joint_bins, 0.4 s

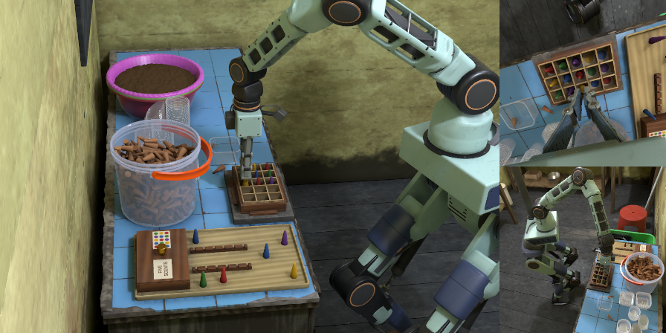R joints 15 50 -38 104 44 43 -56, 386 -335 87, 0 1 -100, 37 93 0, 6. Torso joints 265. Base. Camera 1174 1014 1109, -43 -72 -54, -87 49 3

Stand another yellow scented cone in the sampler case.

131 133 132 127 131 124 126 8 128 128 128 128
